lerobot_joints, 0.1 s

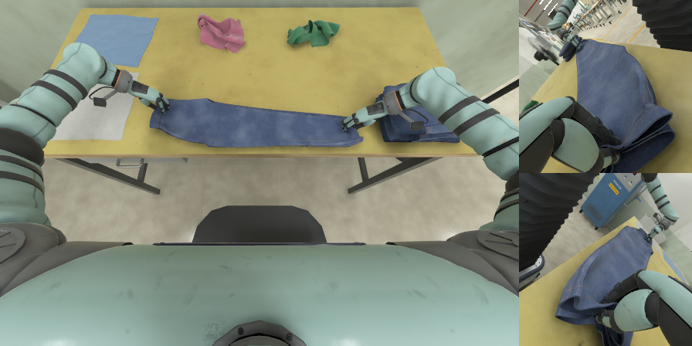R joints 35 67 -36 87 135 -82 -56, 451 -313 815, 0 6 -100, 0 100 6, 0, tips 11 42 103, 16 55 105, 3 53 105. L joints 51 59 -44 61 142 -92 -63, 525 335 819, 0 -6 -100, 0 100 -6, 0, tips 9 -29 103, 18 -38 104, 3 -40 104. Torso joints 230. Base. Head 0 63. Camera 123 -1 1326, 32 0 -95, 0 -100 0
{"right_j1.pos": 35.2, "right_j2.pos": 66.7, "right_j3.pos": -35.9, "right_j4.pos": 87.0, "right_j5.pos": 135.0, "right_j6.pos": -82.5, "right_j7.pos": -56.4, "right_grip.pos": 0, "right_thumb_x.pos": 11.3, "right_thumb_y.pos": 42.1, "right_thumb_z.pos": 102.9, "right_index_x.pos": 15.6, "right_index_y.pos": 54.7, "right_index_z.pos": 104.7, "right_middle_x.pos": 2.5, "right_middle_y.pos": 53.4, "right_middle_z.pos": 104.9, "left_j1.pos": 50.9, "left_j2.pos": 58.7, "left_j3.pos": -43.8, "left_j4.pos": 61.4, "left_j5.pos": 141.6, "left_j6.pos": -92.4, "left_j7.pos": -63.1, "left_grip.pos": 0, "left_thumb_x.pos": 9.1, "left_thumb_y.pos": -28.6, "left_thumb_z.pos": 103.4, "left_index_x.pos": 17.9, "left_index_y.pos": -37.8, "left_index_z.pos": 104.0, "left_middle_x.pos": 2.9, "left_middle_y.pos": -40.5, "left_middle_z.pos": 104.4, "t1.pos": 229.8, "forward.pos": 0.0, "left.pos": 0.0, "turn_left.pos": 0.0, "pan.pos": -0.1, "tilt.pos": 63.0}

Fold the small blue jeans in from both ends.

{"right_j1.pos": 35.3, "right_j2.pos": 66.4, "right_j3.pos": -36.0, "right_j4.pos": 86.8, "right_j5.pos": 134.7, "right_j6.pos": -82.5, "right_j7.pos": -56.3, "right_grip.pos": 0, "right_thumb_x.pos": 17.5, "right_thumb_y.pos": 69.9, "right_thumb_z.pos": 84.7, "right_index_x.pos": 16.6, "right_index_y.pos": 34.1, "right_index_z.pos": 96.3, "right_middle_x.pos": 3.6, "right_middle_y.pos": 41.8, "right_middle_z.pos": 100.3, "left_j1.pos": 50.8, "left_j2.pos": 58.3, "left_j3.pos": -43.9, "left_j4.pos": 60.7, "left_j5.pos": 141.5, "left_j6.pos": -92.5, "left_j7.pos": -63.5, "left_grip.pos": 0, "left_thumb_x.pos": 17.0, "left_thumb_y.pos": -62.6, "left_thumb_z.pos": 86.4, "left_index_x.pos": 13.6, "left_index_y.pos": -16.6, "left_index_z.pos": 90.3, "left_middle_x.pos": 4.6, "left_middle_y.pos": -28.6, "left_middle_z.pos": 98.5, "t1.pos": 229.4, "forward.pos": 0.0, "left.pos": 0.0, "turn_left.pos": 0.0, "pan.pos": -0.1, "tilt.pos": 62.9}
